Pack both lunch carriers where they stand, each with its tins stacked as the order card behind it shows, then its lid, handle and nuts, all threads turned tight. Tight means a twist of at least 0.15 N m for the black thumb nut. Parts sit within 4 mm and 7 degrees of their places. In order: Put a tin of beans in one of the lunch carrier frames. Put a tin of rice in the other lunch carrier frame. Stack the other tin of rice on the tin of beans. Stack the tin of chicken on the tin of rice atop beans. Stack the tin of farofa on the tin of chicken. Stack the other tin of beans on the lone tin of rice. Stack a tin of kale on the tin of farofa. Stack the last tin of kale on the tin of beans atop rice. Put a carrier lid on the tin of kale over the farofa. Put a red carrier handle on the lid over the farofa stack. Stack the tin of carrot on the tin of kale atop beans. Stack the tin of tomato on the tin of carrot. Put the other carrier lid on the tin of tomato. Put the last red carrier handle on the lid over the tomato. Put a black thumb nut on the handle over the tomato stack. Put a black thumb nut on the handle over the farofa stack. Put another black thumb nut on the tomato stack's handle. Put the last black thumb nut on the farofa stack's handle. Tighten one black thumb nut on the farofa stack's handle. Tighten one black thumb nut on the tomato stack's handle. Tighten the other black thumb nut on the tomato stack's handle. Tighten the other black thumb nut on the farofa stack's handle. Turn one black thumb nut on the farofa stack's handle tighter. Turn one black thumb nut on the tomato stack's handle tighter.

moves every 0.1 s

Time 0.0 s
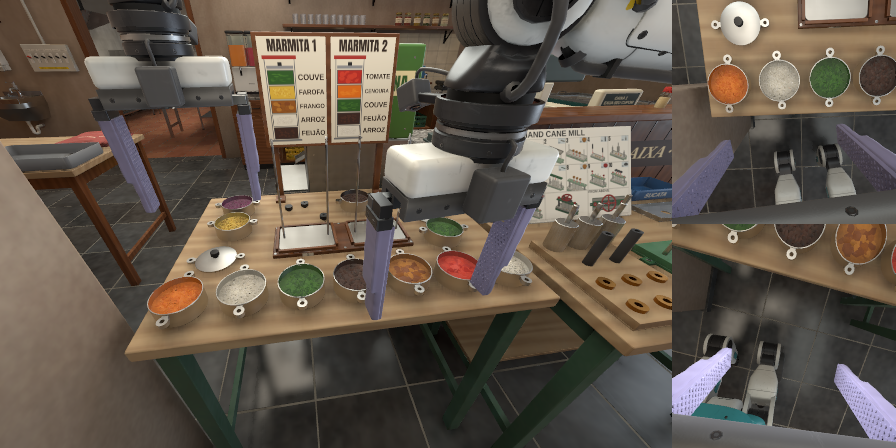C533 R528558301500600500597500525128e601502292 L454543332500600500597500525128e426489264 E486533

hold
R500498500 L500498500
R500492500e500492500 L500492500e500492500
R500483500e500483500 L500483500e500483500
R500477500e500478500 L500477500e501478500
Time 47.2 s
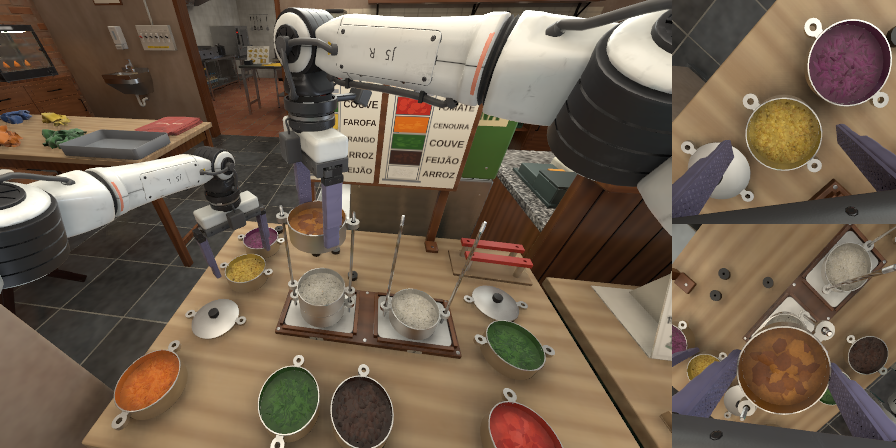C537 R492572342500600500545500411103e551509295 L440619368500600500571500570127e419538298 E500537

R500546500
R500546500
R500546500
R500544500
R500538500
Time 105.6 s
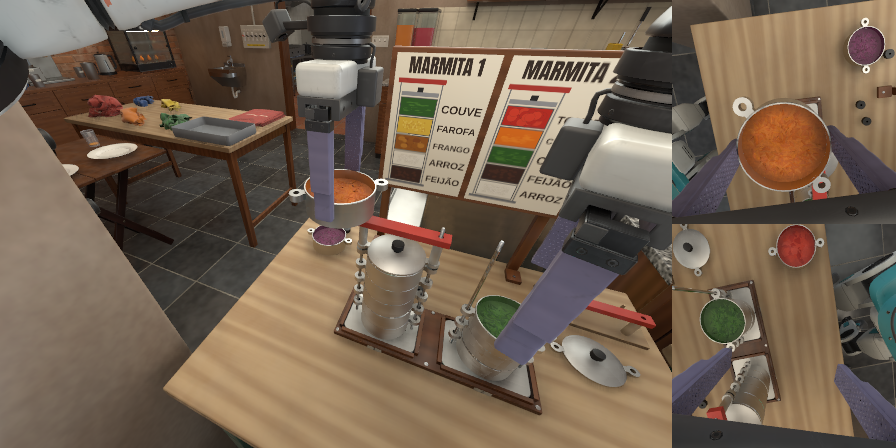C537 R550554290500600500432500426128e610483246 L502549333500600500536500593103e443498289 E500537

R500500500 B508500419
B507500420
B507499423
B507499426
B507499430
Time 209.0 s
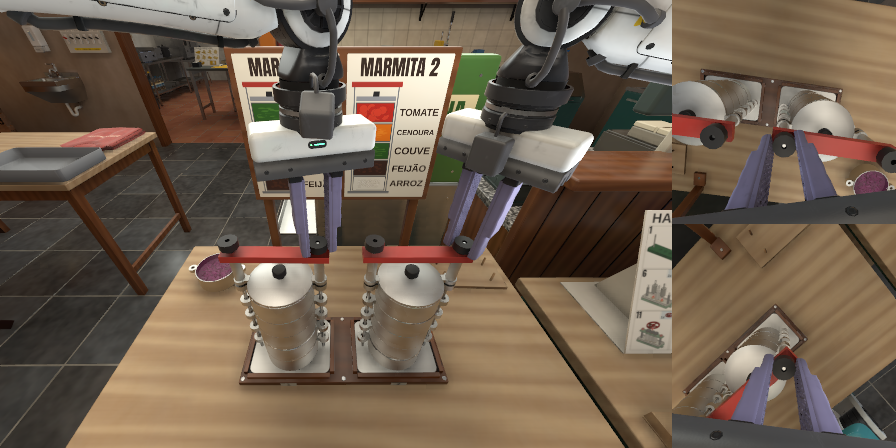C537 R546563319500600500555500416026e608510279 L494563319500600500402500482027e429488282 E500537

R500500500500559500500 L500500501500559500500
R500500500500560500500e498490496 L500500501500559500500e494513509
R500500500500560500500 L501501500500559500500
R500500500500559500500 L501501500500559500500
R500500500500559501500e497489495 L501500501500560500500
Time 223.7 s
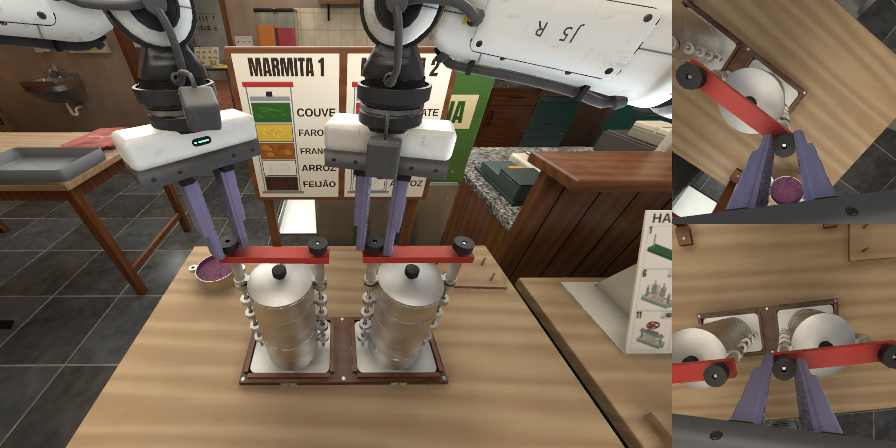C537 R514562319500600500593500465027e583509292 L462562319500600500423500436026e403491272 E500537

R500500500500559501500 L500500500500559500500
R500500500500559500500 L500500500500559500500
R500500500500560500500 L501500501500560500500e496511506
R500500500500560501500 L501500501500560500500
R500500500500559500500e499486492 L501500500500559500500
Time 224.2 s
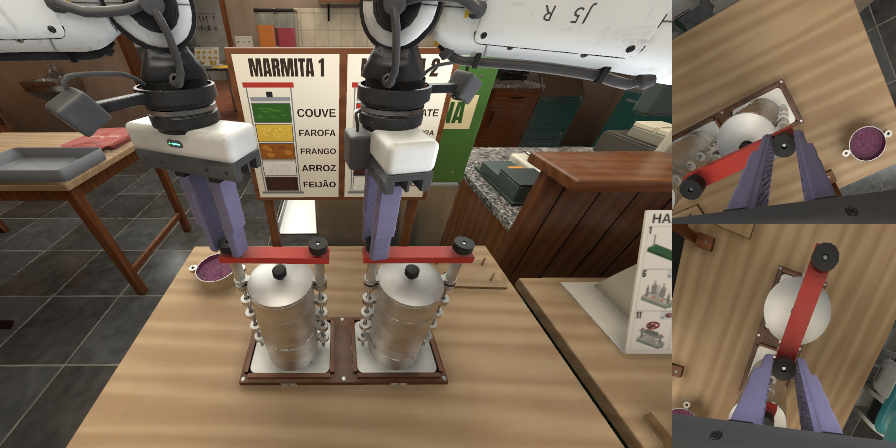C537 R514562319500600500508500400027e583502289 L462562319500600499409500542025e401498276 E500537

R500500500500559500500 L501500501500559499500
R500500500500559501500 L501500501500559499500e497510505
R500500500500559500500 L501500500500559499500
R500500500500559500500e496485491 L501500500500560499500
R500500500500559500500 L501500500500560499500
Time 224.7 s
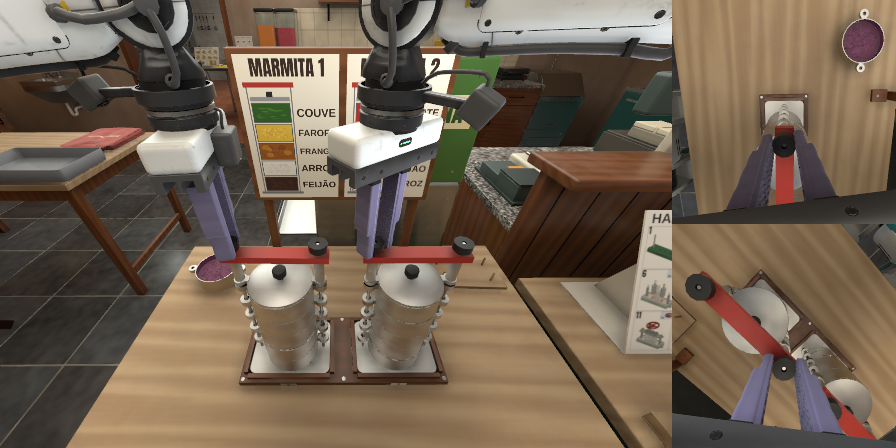C537 R514562319500600500414500449027e581495285 L462562319500600500498500600025e399505279 E500537

R500500500500559500500 L502500500500559500500
R500500500500560500500 L502500500500559500500e500508504
R500500500500559500500e493484488 L501500500500559500500
R500500500500559500500 L501500500500559500500
R500500500500559500500 L501500499500560500500
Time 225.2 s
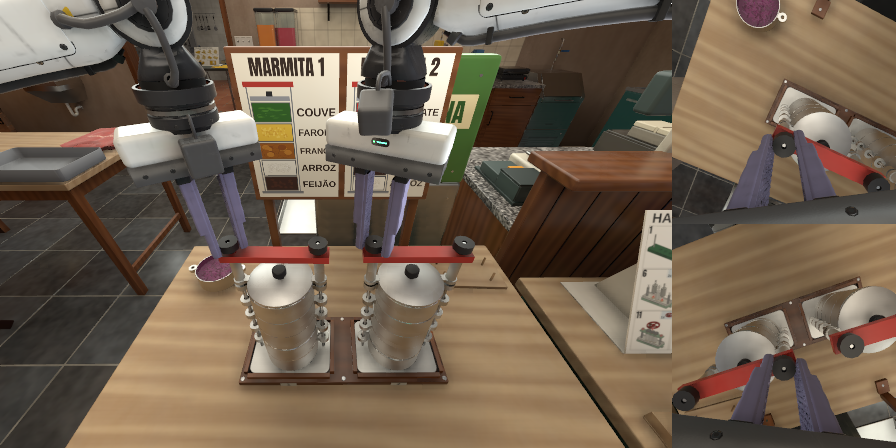C537 R514562319500600500417500555027e577487279 L462562319500600500589500546025e398510282 E500537

R500500500500559500500 L501500499500560500500e500508504
R500500500500559500500 L501500499499559500500
R500500500500555500510 L501500499499555500511
R500500500500534500500 L501500499500534500500
hold
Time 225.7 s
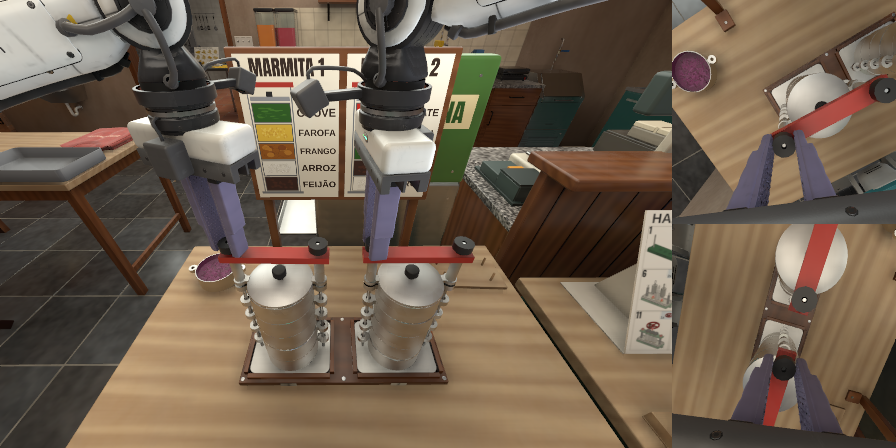C537 R514563319500600500487500599027e572480274 L462563319500600500593500463025e398515284 E500537

hold
R500500500500495500500 L500500500499496500500
R500500500500475500500e505504503 L500500500500475500500e500493497
R501500500500453500500 L500501500500452500500
R501500500500443500500 L500500500500443500500
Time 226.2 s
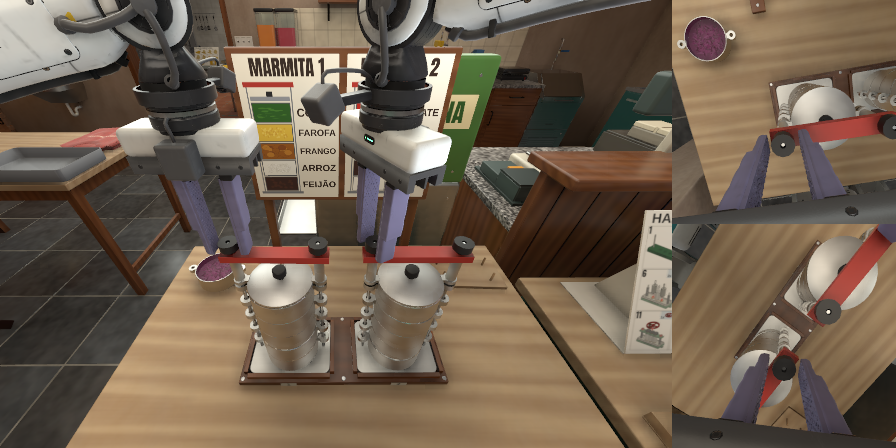C537 R514562319500600500443500582037e574482276 L462563319500600500600500509036e398513283 E500537

R500500500500441500500 L500500500500441500500e500491496
R500500500500441500500 L500500500500441500500
R500500500501441500500 L500500500500441500500
R500500500501441500500e507513509 L500500500500441500500e500489495
R500500500500441500500 L500500500500441500500
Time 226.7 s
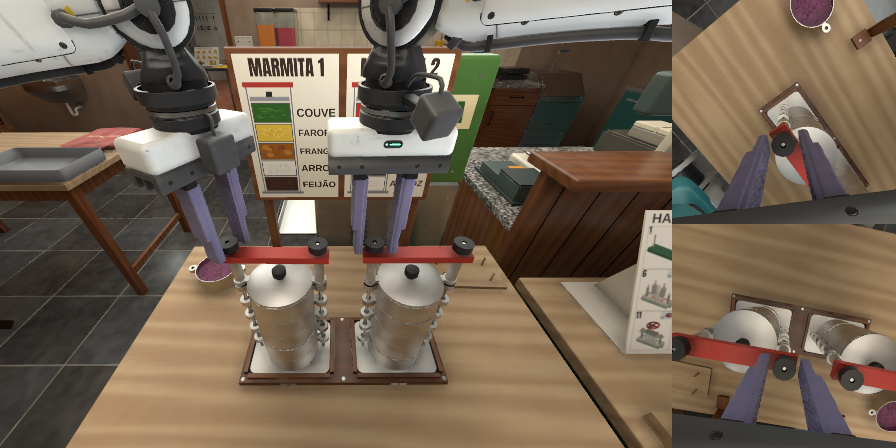C537 R514562319500600500401500485037e580491282 L462563319500600500535500593036e399508281 E500537

R500500500500441500500 L500500500500441500500
R500501501500441500500 L500500500500441500500e501489494
R500501500500441500500 L500500500500441500500
R500500500500441500500e502511506 L500499500501441500500
R500500500500441499500 L500500500501441500500
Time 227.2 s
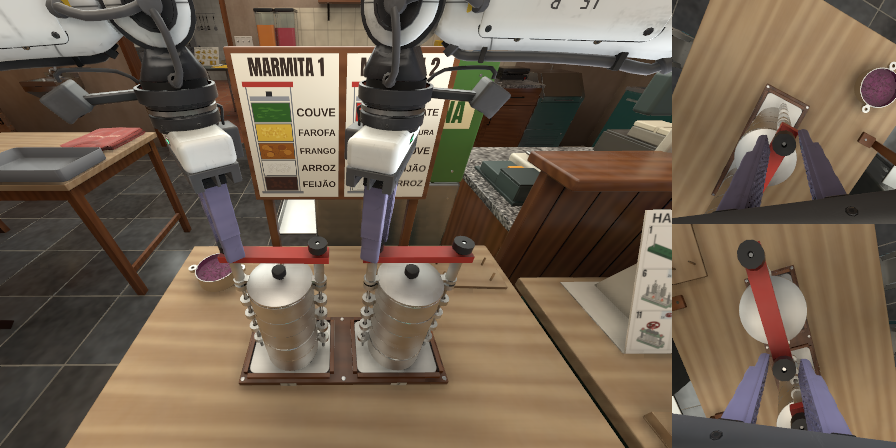C537 R514562319500600500471500404037e582498287 L462562319500600500432500573036e400502278 E500537

R500500500500441500500 L500500500500441500500e502487493
R500500500500441500500 L500500500500441499500
R500500500500441500500 L500500500500441500500
R500500500500441500500 L500500500500441500500e505487493
R500500500500441500500 L500500500500441500500
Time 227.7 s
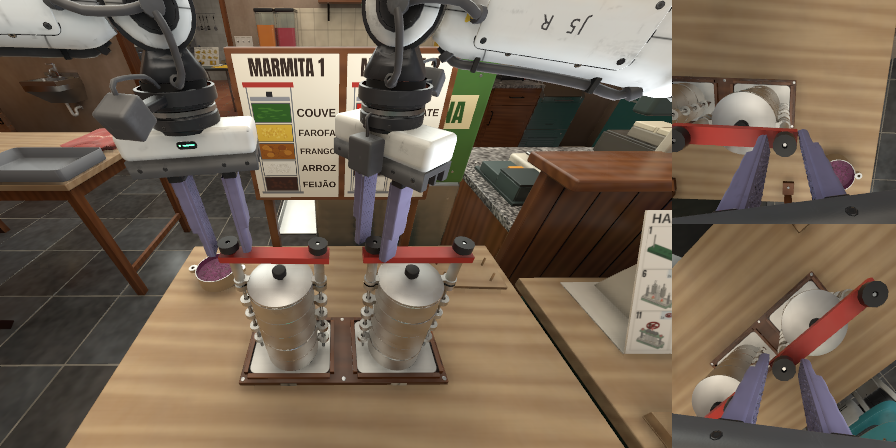C537 R514562319499600500573500432037e583506291 L462563319500600500404500470036e401495275 E500537

R500500500500441500500e500508504 L500500500500441500500
R500500500500441499500 L500500500500441500500
R500500500501441499500 L500500500500441500500
R500501500500441500500 L500500500500441500500e510484490
R500500500500441500500 L500499500500441500500
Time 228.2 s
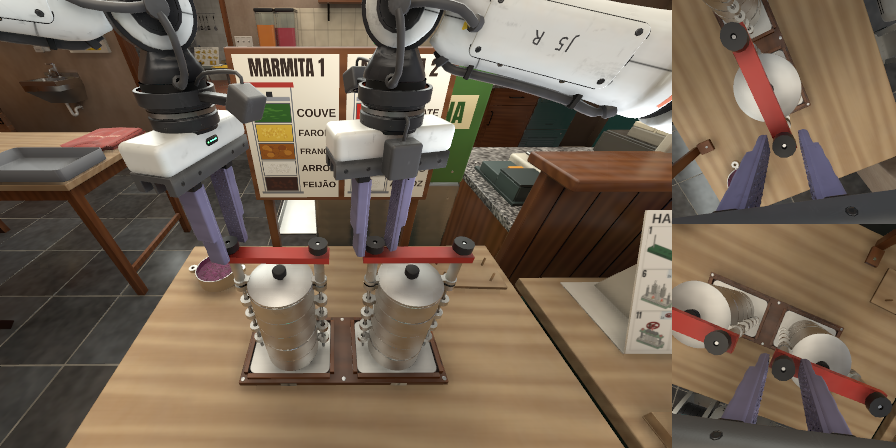C537 R514563319500600500593500536037e583511293 L462563319500600500485500401036e405488270 E500537

R500500500500445500484 L500499500500445500484
R500500500500466500500 L500500500500465500500
R500500500500488500500
hold
hold
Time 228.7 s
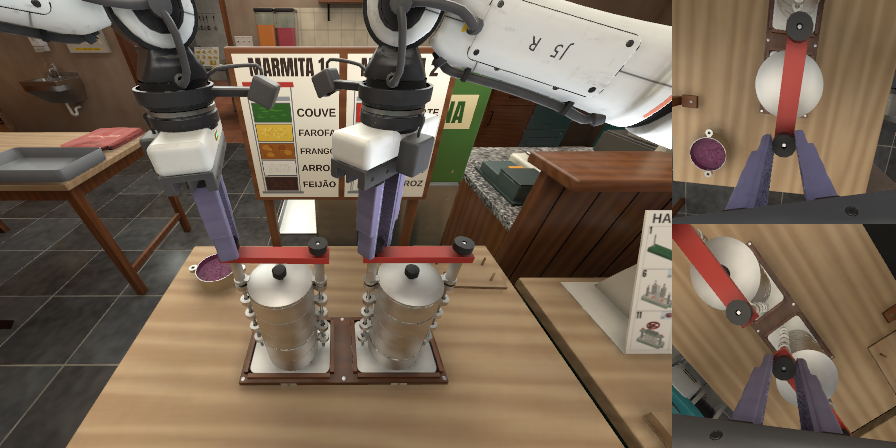C537 R514562319499600500571501571027e583515294 L462563319500600500527500404026e408484268 E500537

hold
hold
R500500500500500499490
Re500496499 L500500500500500500490
hold
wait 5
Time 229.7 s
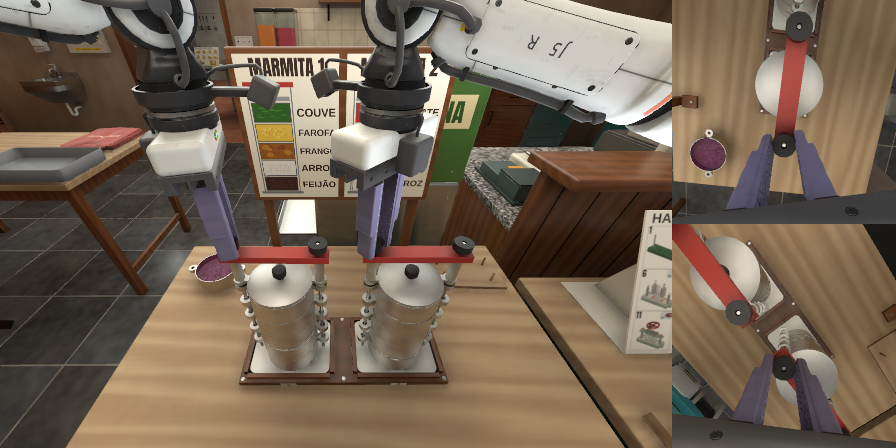C537 R514562319500600500571500571027e583514294 L462563319500600500526500404026e408484268 E500537

R500500500500525500500 L500500500500525500500
R500500500500550500500e502490496 L500500500500550500500
R500500500500558500500 L500500500500558500500
R501500500500559500500 L501500500500559500500
R501500500500560500500 L501500500500559500500e494513508
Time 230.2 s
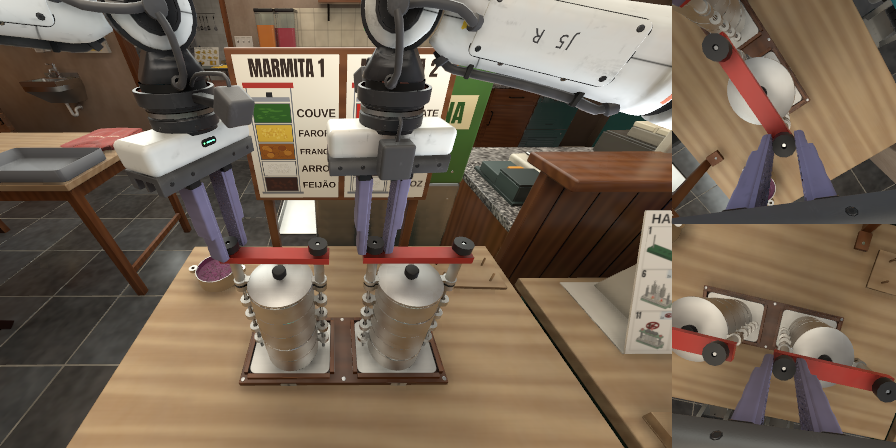C537 R514563319500600500600500497027e583510293 L462563319500600500448500415026e404490272 E500537

R500500500500559500500e500488494 L500500500500559500500
R500500500500559500500 L500500500500559500500
R500500500500559500500 L500500500500559500500
R500500500500559500500e500487494 L501500500500559500500e496511507
R500500500500560500500 L501500500500559500500
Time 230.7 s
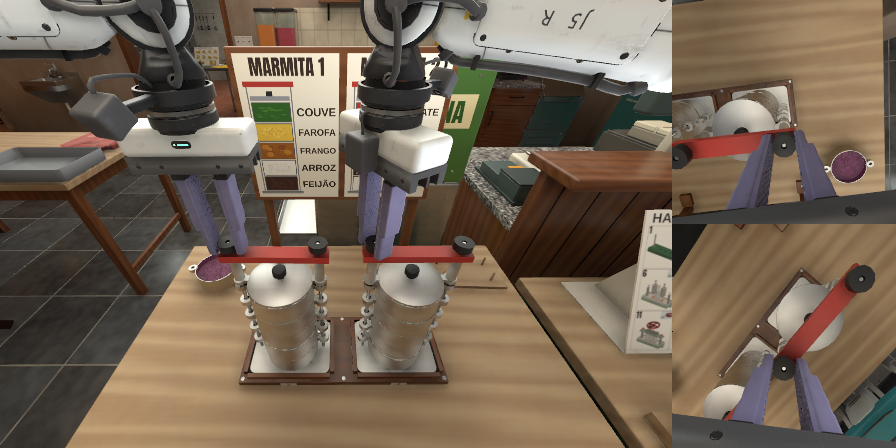C537 R514562319500600500541500409027e583504290 L462563319500600500400500509026e400497276 E500537

R500500500500560500500 L501500500500560500500
R500500500500559500500 L501500500500560500500e498511506
R500500500500559500500 L501500500500559500500
R500500500500559500500e497485491 L501500500500559500500
R500501500500559500500 L501500500500559500500
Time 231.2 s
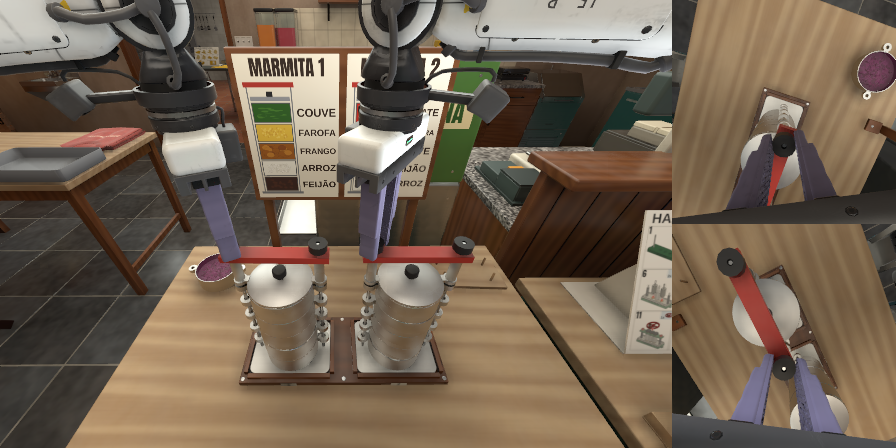C537 R514563319500600500436500423027e582497286 L462563319500600500465500594026e399504279 E500537

R500501500500559500500 L501500500500559500500e499509504
R500501500500559501500 L501500500500560500500
R500501500500559500500e495484489 L501500500500560500500
R500501500500559500500 L501500500500559500500
R500501500500560500500 L501500500500559500500e499509504
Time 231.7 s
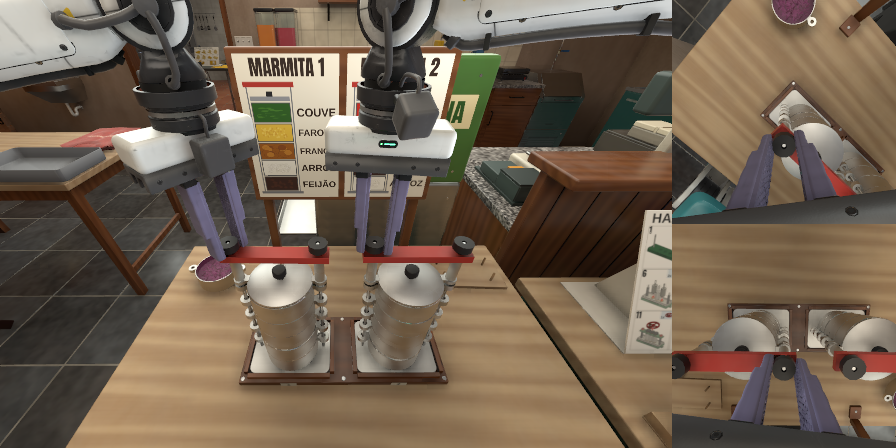C537 R514563319500600500403500524027e579489281 L462563319500600500569500572026e398510282 E500537

R500501500500559500500 L501500500500559500500
R500501500500559500500 L501500500500559500500
R500501500500559500500 L501500500500560500500e500507503
R500501500500555500510 L501500500500556500511
R500501500500534500500 L501500500500534500500
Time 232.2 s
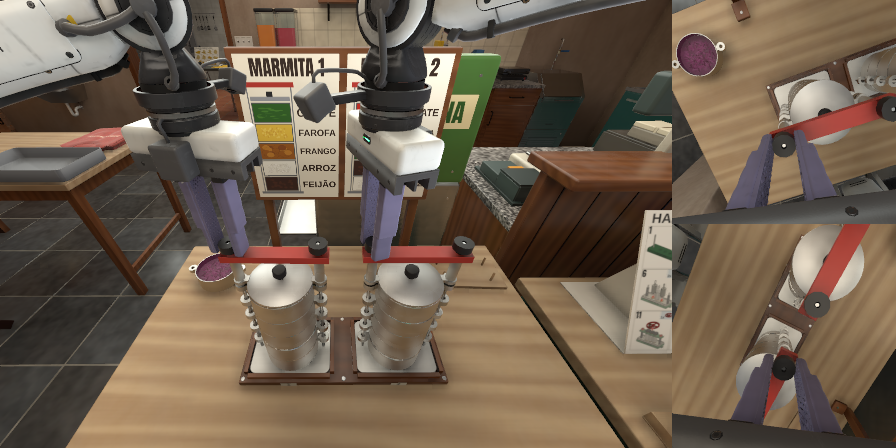C537 R514563319500600500477500597027e573481275 L462563319500600500596500472026e398514284 E500537

hold
hold
R501500500500495500500 L500500500500495500500
R500499500500474500500e505504503 L500500500500475500500
R500500500500453500500 L500500500500453500500
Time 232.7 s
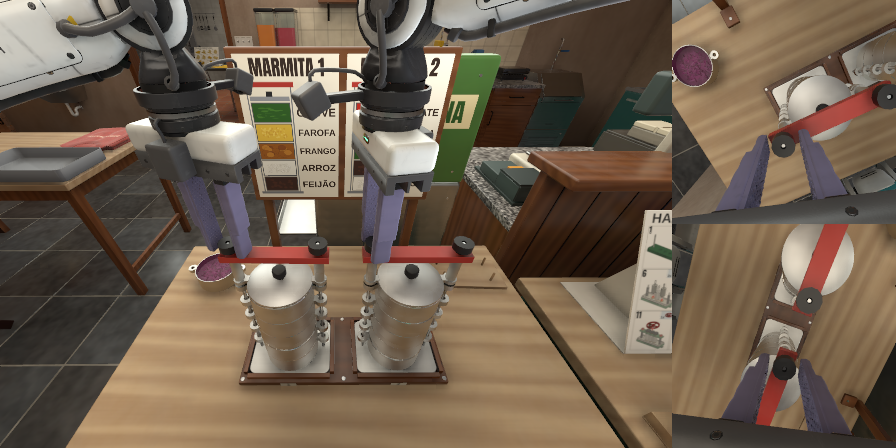C537 R514563319500600500471500596037e573481275 L462563319500600500597500477037e398514284 E500537

R500500500500443500500 L500500500500443500500e500490496
R500500500500441500500 L500500500499441500500
R500500500500441500500 L500500500500441500500
R500500500500441500500 L500501500500441500500e499490494
R500500500500441500500 L500500500500441500500
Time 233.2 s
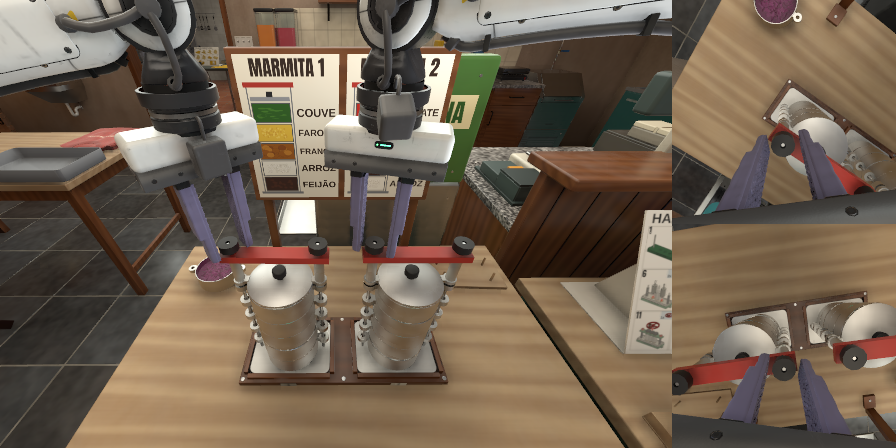C537 R514563319500600500402500518037e579490282 L462563319500600500564500576037e399509282 E500537

R500500500500441500500e507513508 L500499500500440500500
R500500500500441500500 L500500500501441500500
R500500500500441500500 L500500500501441500500
R500500500500441500500 L500500500500441499500e501489494
R500500500500441500500 L500500500500441499500
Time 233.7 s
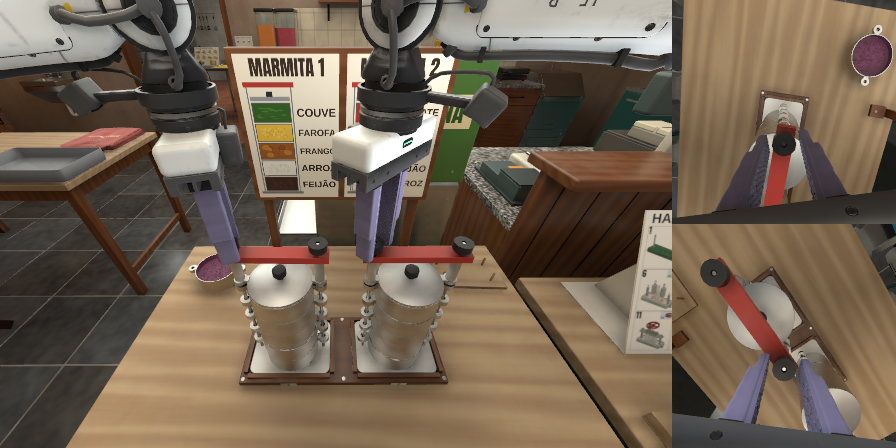C537 R514563319500600500441500419037e582498286 L462563319500600500459500591037e399504279 E500537

R500500500500441500500e503511506 L500500500500441500500
R500501500500441500500 L500500500500441500500
R500501500500441500500 L500500500500441500500e503487493
R500500500500441500500 L499500500500441500500
R500500500500441500500 L500499500500441500500
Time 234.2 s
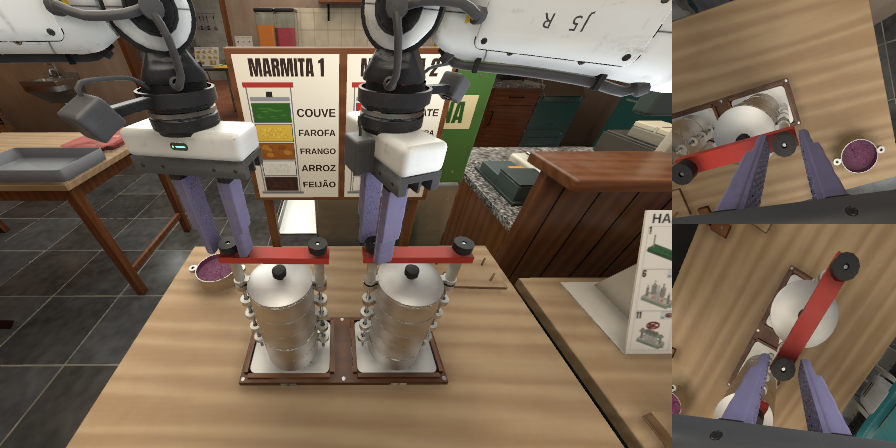C537 R514563319500600500547500412037e583505290 L462563319500600500400500503037e400497275 E500537

R500500500500441499500e500509504 L500500500500441500500e506486493
R500500500500441499500 L500500500500441500500
R500500500500441500500 L500500499500441500500
R500500500500441500500 L500500500500441500500
R500500500500441500500e499508503 L500500500500441500500e510484491
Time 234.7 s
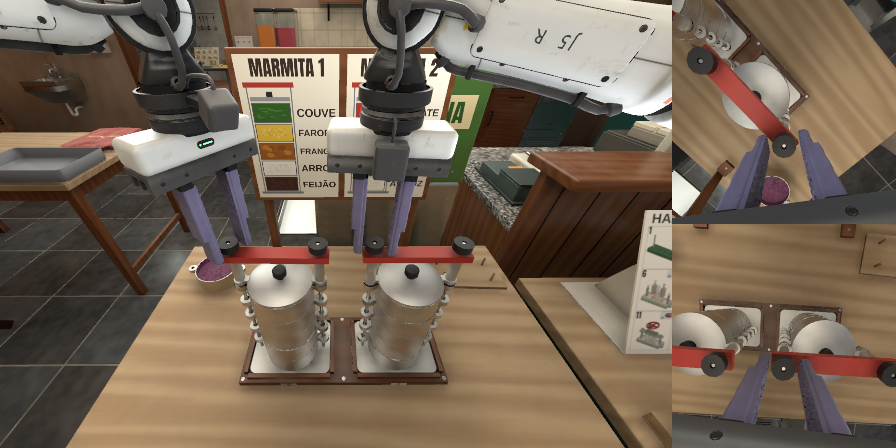C537 R514563319499600500600501503037e583511293 L462563319500600500453500412037e404490272 E500537

R500500500500441499500 L500500500500441500500
R500500500500445500484 L500499500500445500483
R500501500500466500500 L500499500500466500500
R500500500501488500500 L500500500500488500500
hold
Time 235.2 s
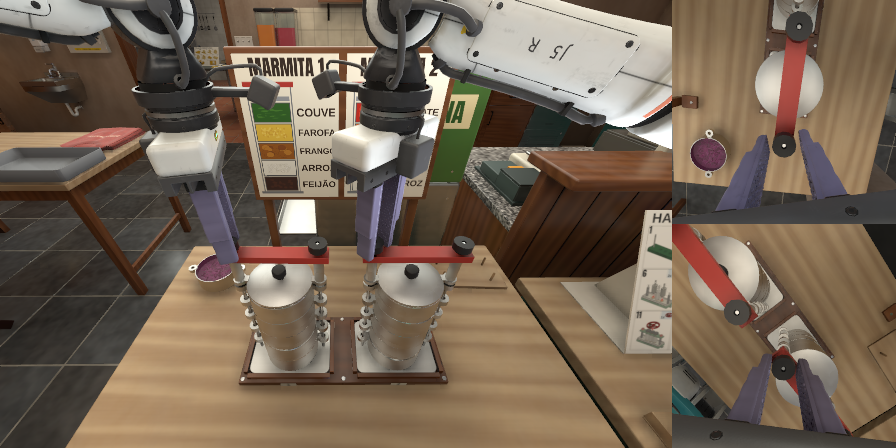C537 R514563319500600500571500571026e583514294 L462563319500600500527500404037e407484268 E500537

R500500500
hold
hold
R500500500500500500490
L500500500500500500490
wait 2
R500500500500525500500 L501500500500525500500
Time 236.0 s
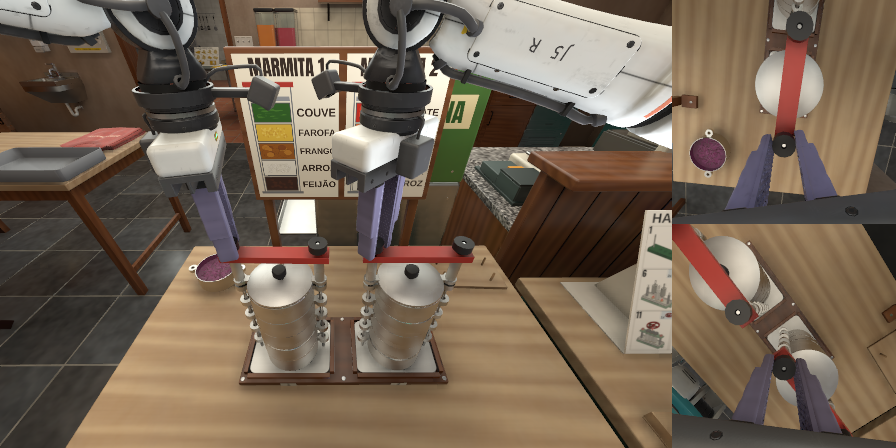C537 R514563319500600500574500567026e583514294 L462563319500600500522500402027e407484268 E500537

R500500500500550500500e501490496 L501500500500550500500
R500500500500559500500 L500500500500559500500
R500500500500559500500 L500500500500559500500e493513508
R500500500500559500500 L500500500500559500500
R501500500500559500500e501488495 L501500500500559500500
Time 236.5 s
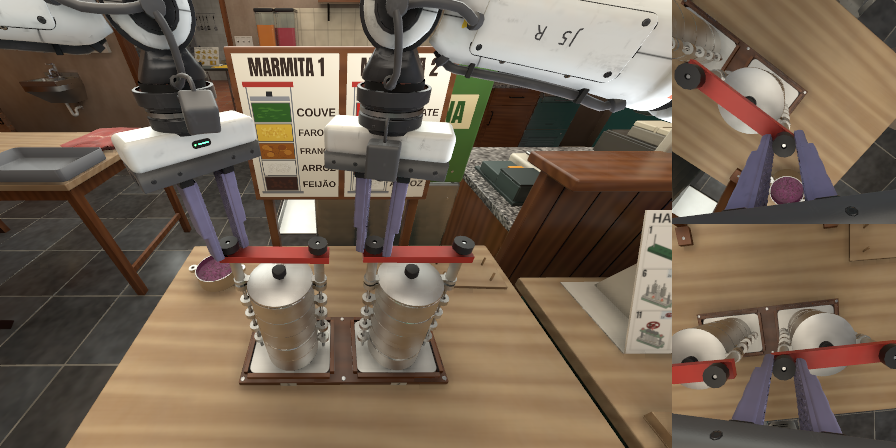C537 R514563319500600500593500464026e583509292 L462563319500600500423500436027e403492272 E500537

R501500500500559500500 L501500500500559500500
R501500500500559501500 L501500500500559500500
R501500500500560501500 L501500500500559500500
R501500500500560500500e499487493 L501500500500559500500e497511505
R501500500500559500500 L501500500500560500500
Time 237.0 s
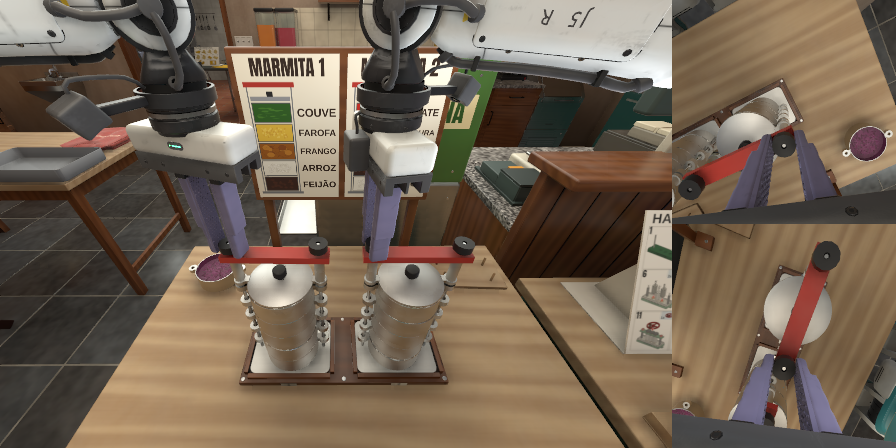C537 R514563319500600500508500400026e583503289 L462563319500600500409500541027e400499277 E500537

R501500500500559500500 L501500500500560500500
R501500500500559500500e498486492 L501500500500559500500e498510505
R501500499500559500500 L501500500500559500500
R501500499500559500500 L501500500500559500500
R501500499500559500500 L501500500500559500500
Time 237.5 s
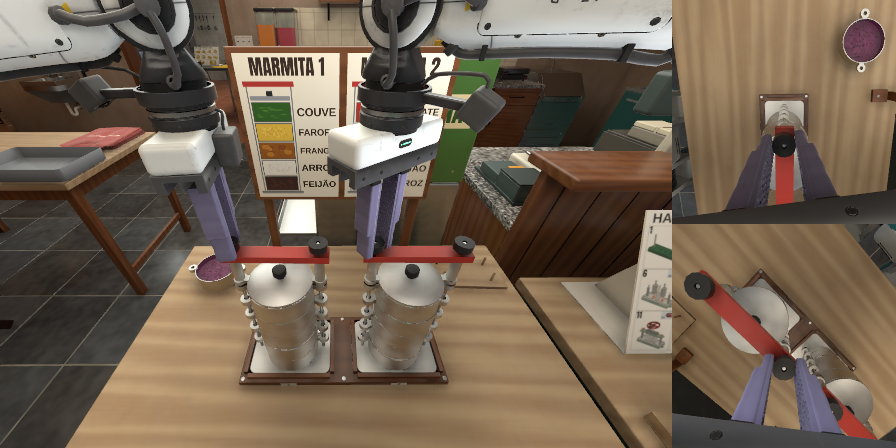C537 R514563319500600500414500449026e582496285 L462563319500600500498500600027e399505280 E500537

R501500499500559500500e495484490 L501500500500560500500e499508504
R501500499500559500500 L501500500500560500500
R501500499500560500500 L501500500500559500500
R500500499500560500500 L501500500500559500500
R500500499500559500500e490483488 L501500500500559500500e499508503
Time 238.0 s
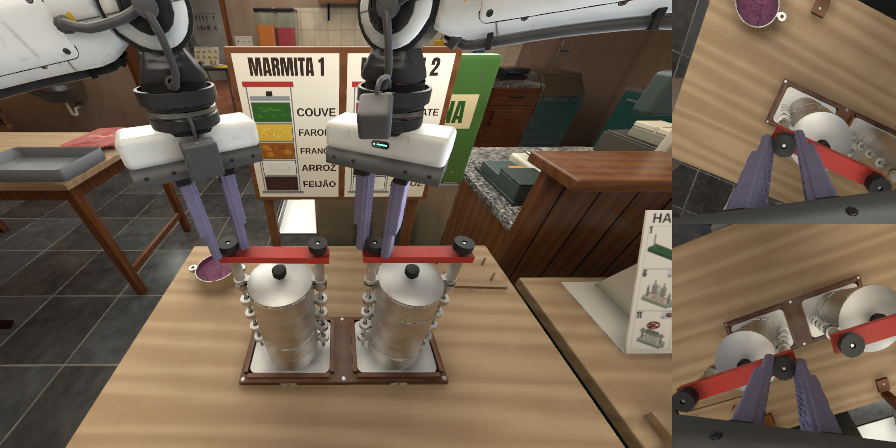C537 R514563319500600500417500556026e578488280 L462563319500600500589500546027e398511282 E500537

R500500499500559500500 L501500500500559500500
R500500499500559500500 L501500500500560500500
R500500499500555501511 L501500500500556500510e500507503
R500500499500533501500 L501500500500534500500
hold
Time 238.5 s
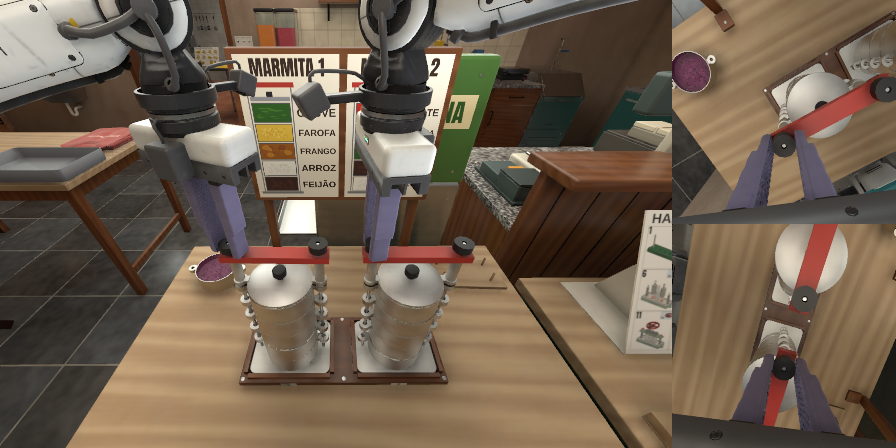C537 R514563319500600500487500599026e573481274 L462563319500600500592500462028e398515284 E500537

R500500500500501500500
R500500500500496500500 L500500500500495500500
R500500500500475500500 L499500500500474500500
R500500501500452500500 L500500500500453500500
R500500501500442500500e510513511 L500500500500443500500e499490495
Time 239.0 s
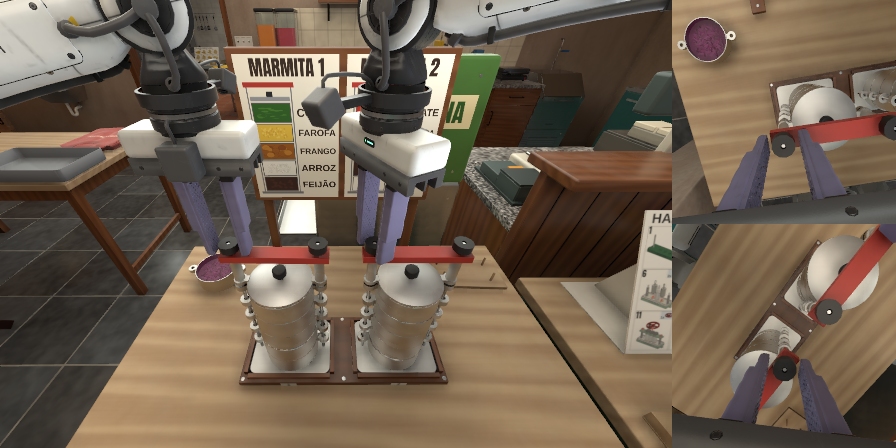C537 R514563319500600500443500582037e576484277 L462563319500600500600500509037e398514284 E500537

R500500500500441500500 L500501500500441500500
R500500500501441500500 L500500499500441500500
R500500500501441500500 L500500499500441499500e500491495
R500500500500441500500 L500500500500441499500
R500500500500441500500 L500500500500441500500
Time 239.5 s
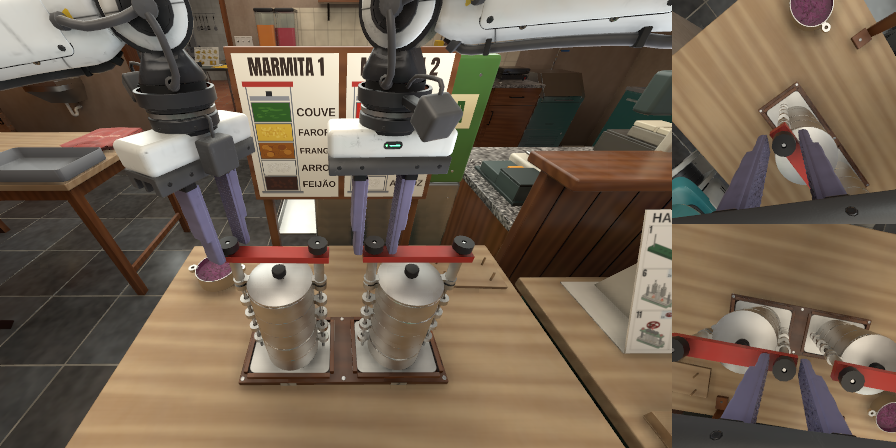C537 R514563319500600500401500484037e580492283 L462563319500600500536500593037e398508281 E500537

R500500500500441500500e504512508 L500500500500441500500e502489495
R501501500500441499500 L500500501500441500500
R500500500500441500500 L500500500500441500500
R500500500500441500500 L500500500500441500500e502488494
R500500500500442500500 L500500500500441500500
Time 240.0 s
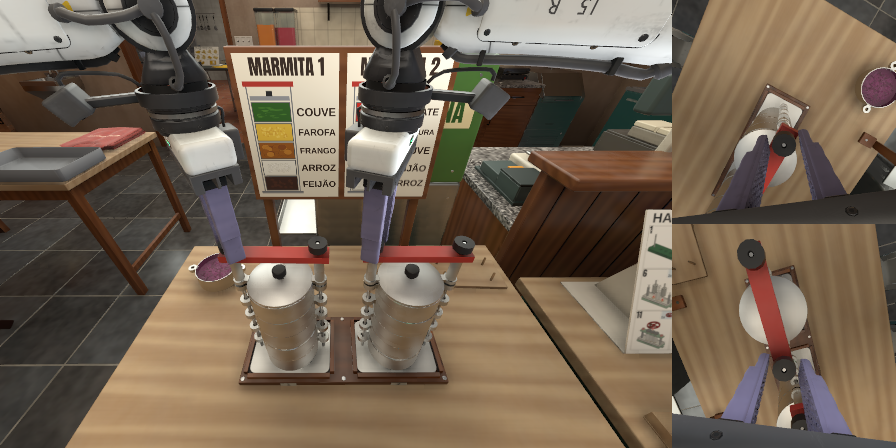C537 R514563319500600500471500404037e583500287 L462563319500600500432500573037e399502278 E500537

R500500500500441500500e501510506 L500499500500441500500
R500500500500441500500 L500500500500441500500
R500500500500441500500 L500500500500441500500
R500501500500441500500 L500500500500441500500e504486492
R500501500500441500500 L500500500500441500500
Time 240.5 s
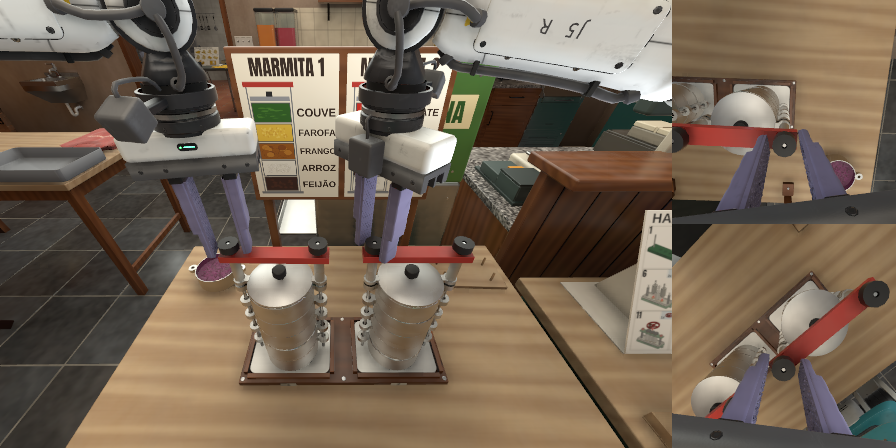C537 R514563319499600500573500432037e584506291 L462563319500600500404500470037e401496275 E500537

R500500500500441499500 L500500500500441500500
R500500500501441499500e499508504 L500500500500441500500
R500500500500441500500 L500500500500441501500
R500500500500441500500 L500500499500441501500e510484491
R500501500500441500500 L500500500500441500500
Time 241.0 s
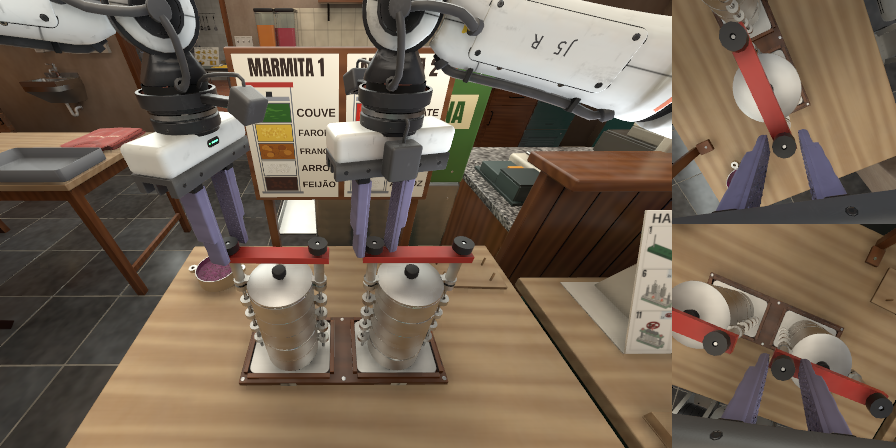C537 R514563319500600500593500536037e583512293 L462563319500600500485500401037e405489271 E500537

R500500500500445500475e498506503 L500499500500445500475
R500500500500466499500 L500499500500465500500
R500500500500488500500 L500500500
R499500500500498500500
hold
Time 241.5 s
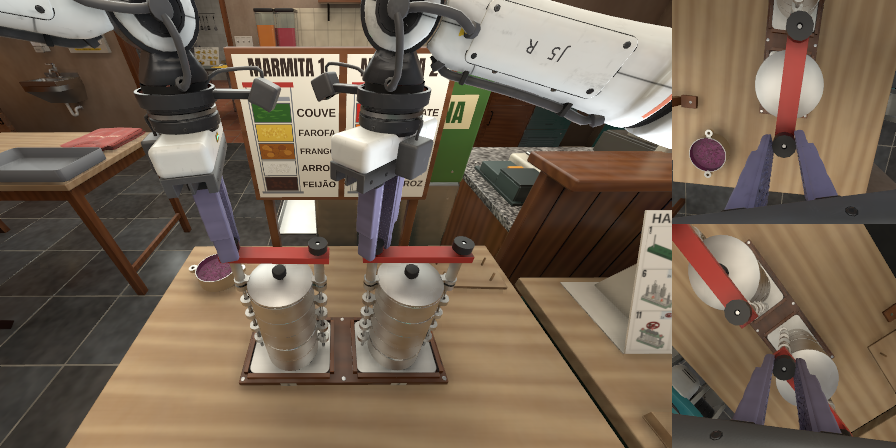C537 R514563319500600500571500571025e583514294 L462563319500600500526500404027e407485268 E500537

R500500500
hold
hold
R500500500500525500500 L500500500500525500500
R500500500500550500500 L500500500500550500500
R500500500500559500500 L500500500500558500500
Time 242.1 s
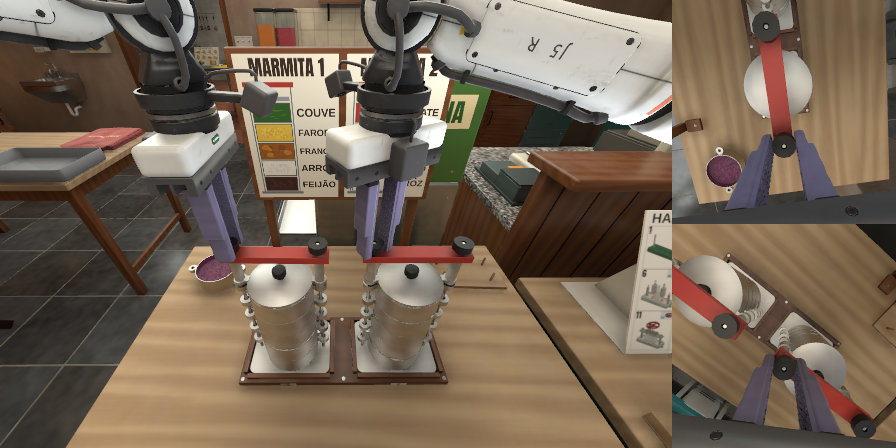C537 R514563319500600500591500540025e583513294 L462563319500600500490500401027e405488270 E500537

R500500500500559500500e501489495 L500500500500559500500e493513508
R500500500500559500500 L500500500500559500500
R501500500500559500500 L500500500500559500500
R501500500500559500500 L500500500500559500500
R501500500500559500500e500487494 L500500500500559500500e496511506
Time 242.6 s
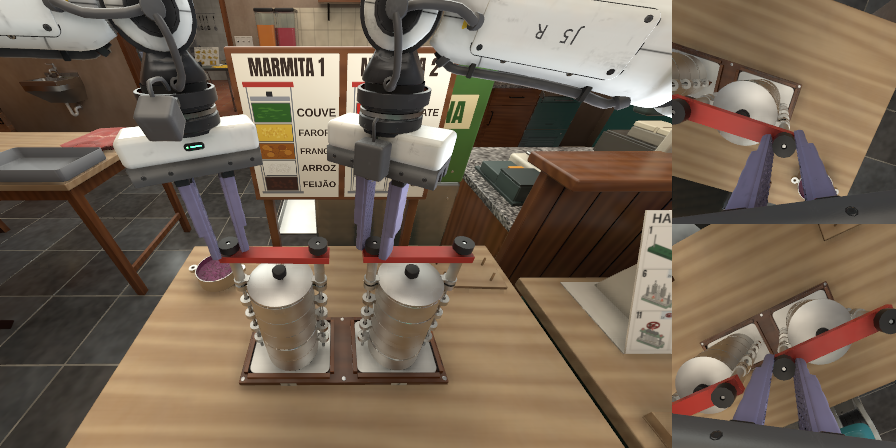C537 R514563319500600500577500436025e583508291 L462563319500600500406500465027e401496275 E500537

R501500500500560500500 L500500501500559500500
R501500500500560500500 L501500501500559500500
R501500500500559500500 L501500501500559500500
R501500500500559500500e499486492 L501500500500560500500e497510505
R501500500500559500500 L501500500500560500500
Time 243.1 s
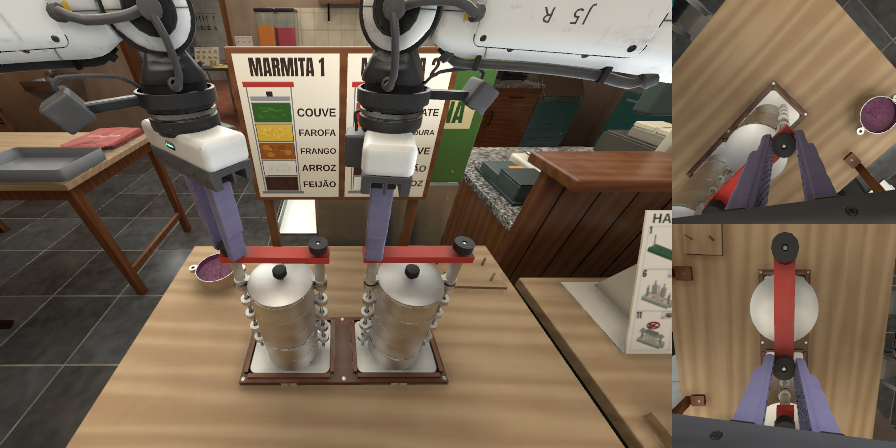C537 R514563319500600500475500403025e583501288 L462563319500600500428500569027e399502278 E500537

R501500499500559500500 L501500500500559500500
R501500499500559500500 L501500500500559500500e499510505
R501500499500559500500e496484491 L501500500500559500500
R501500499500560500500 L501500500500559500500
R501500499500560500500 L501501500500560500500
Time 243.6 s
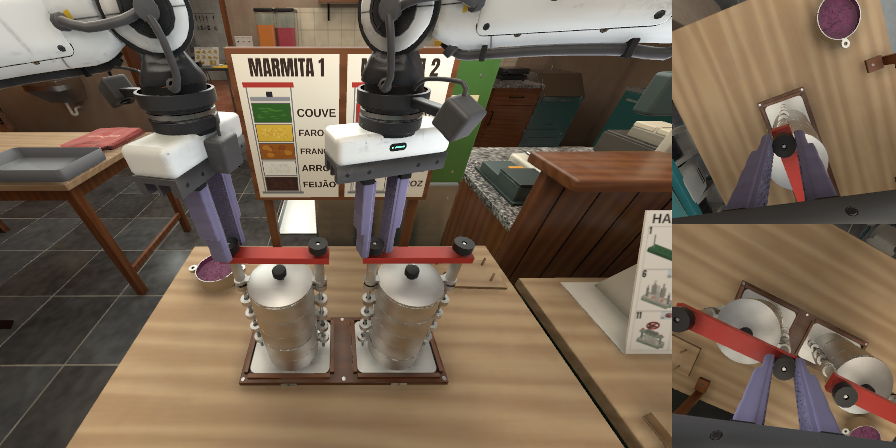C537 R514563319500600500402500480025e581493284 L462563319500600500530500595027e398508281 E500537

R501500499500559500500 L501501500500560500500e500509504
R500500499500559500500e492484488 L501501500500560500500
R500500499500559501500 L501501500500560500500
R500500499500560501500 L501501499500559500500
R500500499500560501500 L501501499500560500500
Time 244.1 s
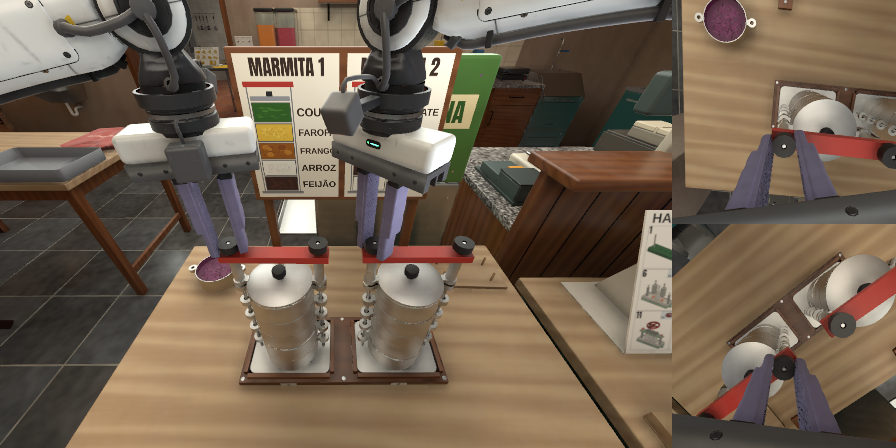C537 R514563319500600500439500579025e576485278 L462563319500600500599500514027e398513283 E500537

R500500499500556501512e488484487 L501501499500556500510e501506504
R500500499500535500500 L501501500500535500500
hold
hold
R500500500500497500500 L501500500500496500500
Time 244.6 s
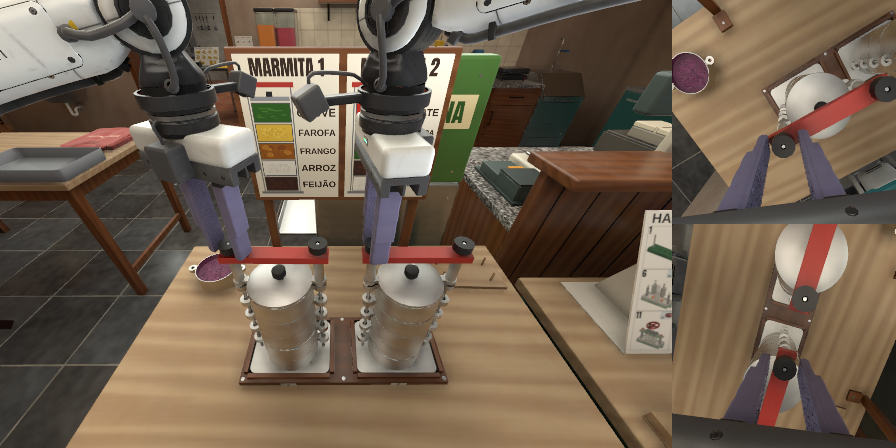C537 R514563319500600500487500599037e573481274 L462564319500600500593500462037e398515284 E500537

R500500500500476500500 L500500500500476501500
R500500500500454500500 L500500500500455500500
R500500501500445500500 L500500500500445500500e499491496
R500500501500444500500 L499500500500443500500
R500500500500443500500 L500500500500443500500
